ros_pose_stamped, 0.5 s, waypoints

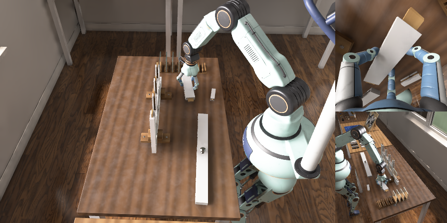R 336 -414 47, 1 -5 -100, -99 -14 -1, 65, tips 0 -37 147, 36 23 147, -35 22 147. Base. Camera 414 805 1097, 2 -69 -72, -100 -3 0
pose: {position: {x: 0.3356, y: -0.4137, z: 0.0473}, orientation: {x: 0.756, y: -0.654, z: 0.023, w: 0.016}}
gripper: {position: 0.0646}
thumb: {thumb_x: 0.0000, thumb_y: -0.0374, thumb_z: 0.1467}
index: {index_x: 0.0356, index_y: 0.0227, index_z: 0.1465}
middle: {middle_x: -0.0349, middle_y: 0.0220, middle_z: 0.1471}
base: {forward: 0.0000, left: 0.0000, turn_left: 0.000}

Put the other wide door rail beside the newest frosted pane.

pose: {position: {x: 0.3737, y: -0.4324, z: 0.1153}, orientation: {x: 0.853, y: -0.464, z: 0.213, w: 0.107}}
gripper: {position: 0.0501}
thumb: {thumb_x: 0.0000, thumb_y: -0.0192, thumb_z: 0.1418}
index: {index_x: 0.0284, index_y: 0.0094, index_z: 0.1439}
middle: {middle_x: -0.0287, middle_y: 0.0091, middle_z: 0.1449}
